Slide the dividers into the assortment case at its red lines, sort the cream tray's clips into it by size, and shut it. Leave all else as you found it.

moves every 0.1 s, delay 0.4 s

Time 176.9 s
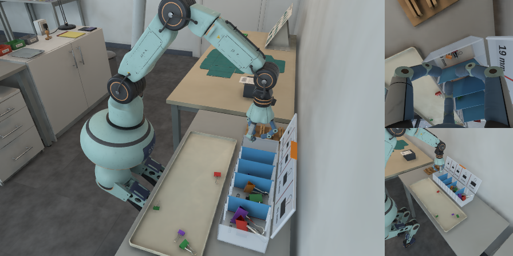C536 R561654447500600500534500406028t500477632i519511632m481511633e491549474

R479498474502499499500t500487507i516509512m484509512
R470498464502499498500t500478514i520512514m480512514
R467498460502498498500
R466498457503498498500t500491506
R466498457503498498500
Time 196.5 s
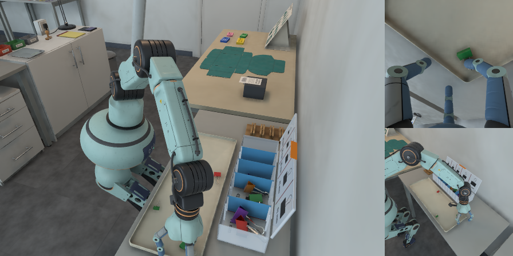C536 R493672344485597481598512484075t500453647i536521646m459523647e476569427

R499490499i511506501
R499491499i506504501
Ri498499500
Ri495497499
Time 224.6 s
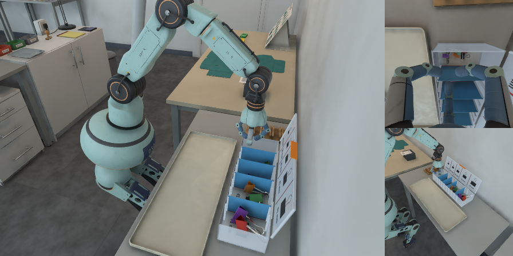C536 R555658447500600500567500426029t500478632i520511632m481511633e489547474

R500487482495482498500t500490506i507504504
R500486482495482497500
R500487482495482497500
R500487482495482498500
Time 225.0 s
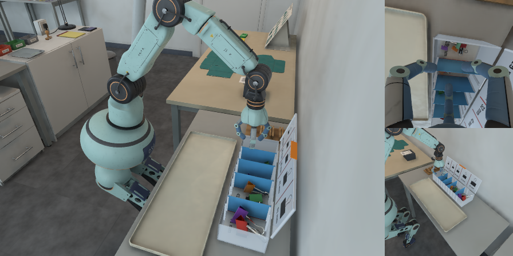C536 R555654441503600496580495440061t500463640i534520643m466520643e487546474

R500487482495482498500
R500487482495482498500
R499487482495482498500
R499487482495481498500
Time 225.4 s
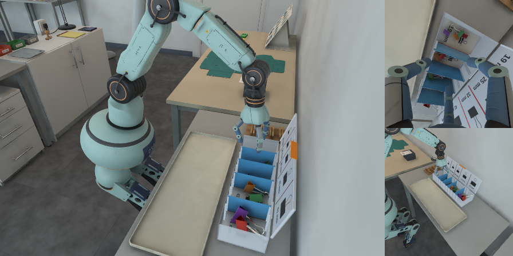C536 R555648433508599491593489464078t500453647i541524647m459524647e483544474

R500488482495482497500
R500487482496482497500
R499487482496482498500
R499488483495483498500
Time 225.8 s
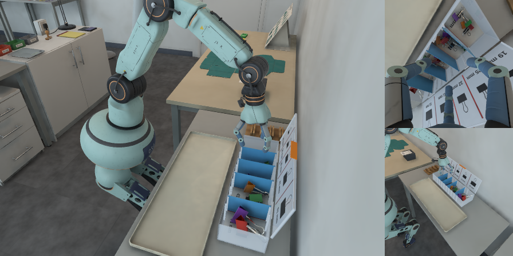C536 R555642425514598487598484492078t500453647i541524647m459524647e480542473

R500493489497489499500
hold
hold
hold
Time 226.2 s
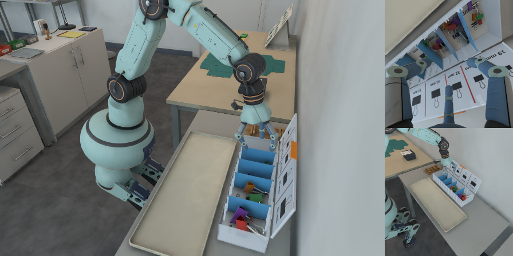C536 R555637418522597486596481520078t500453647i541524647m459524647e477541472

R499494493498493499500
R499489485496485498500
R499487481495482497500
R500487481495481497500
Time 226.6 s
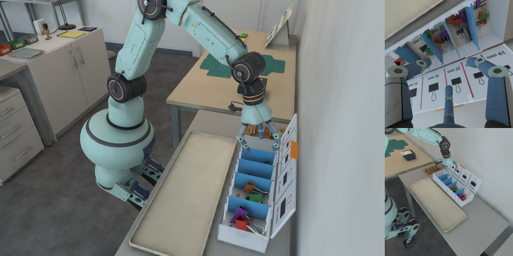C536 R555635415524596486594481530078t500453647i541524647m459524647e477541472

R501487482495482497500
R502487482496483498500
R511485484497488499500
R520486488498494499500
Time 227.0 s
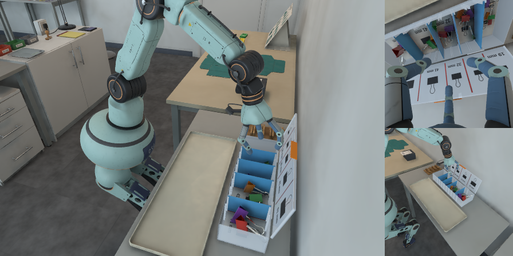C536 R555631410529595486586480547078t500453647i541524647m459524647e476541470

R526493490
R525502492
R518509495500500500500
R509514497
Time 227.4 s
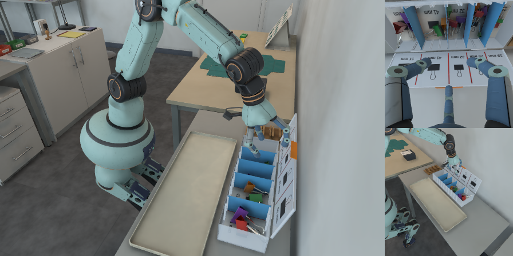C536 R557625402535593489572481567078t500453647i541524647m459524647e476542467

R503517499
R500518500
R500511500
R500504500
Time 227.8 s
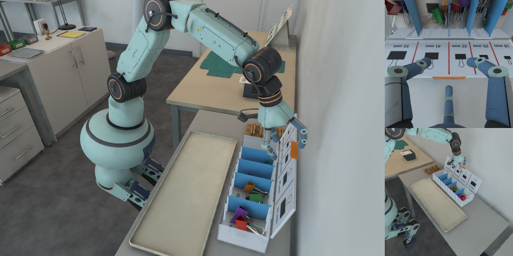C536 R567625399535593489571482568078t500453647i541524647m459524647e482547462

hold
hold
R488501504
R476503507
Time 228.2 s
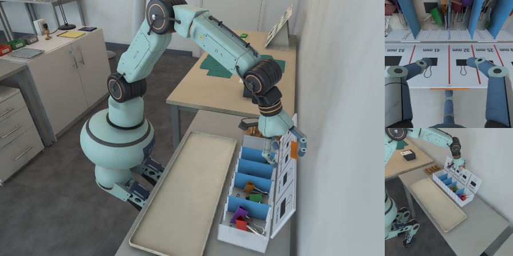C536 R568631398535593489571481568078t500453647i541524647m459524647e484549461

R468503509
R467505510
R470512510500500502500
R472519509501500503500
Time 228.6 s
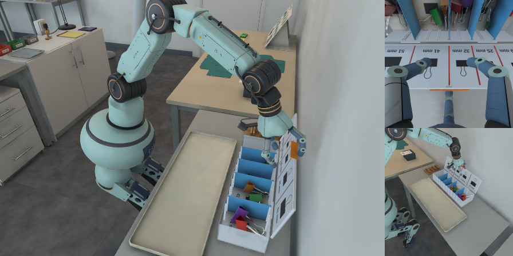C536 R566632399536593489571481568079t500453647i541524647m459524647e483548462

R477525507502500504500
R483529505502500506500
R488531503502500506500
R491529503502500506500
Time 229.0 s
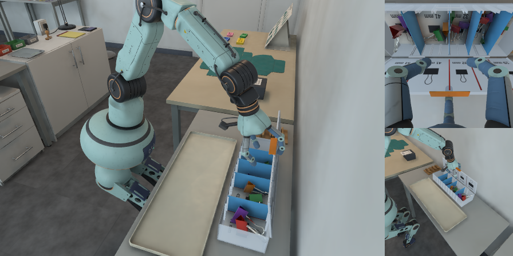C536 R553635403535593488571482568079t500453647i541524647m459524647e475542467

R488522504501500506500
R485513505501500505500
R482505506501500504500
R480502506502500505500
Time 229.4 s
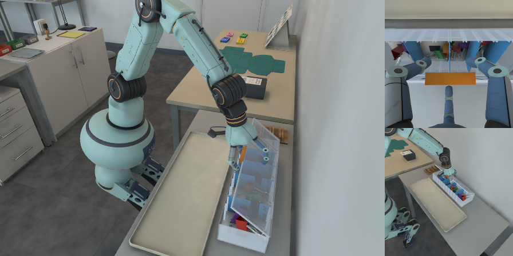C536 R544647406529595491572485568079t500453647i541524647m459524647e476542466

R472502508502500505500
R467504510502500505500
R476509507501500504500
R492514503
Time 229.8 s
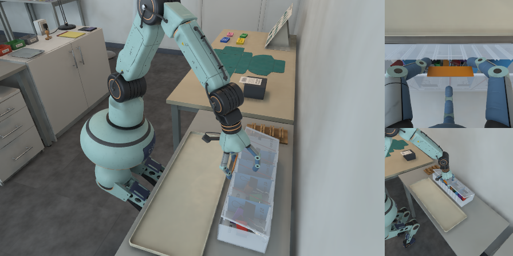C536 R538654408522597493573489568080t500453647i542524647m458525647e477543465

R500514500
R501513500
R500513500m500499501
Rm500499502
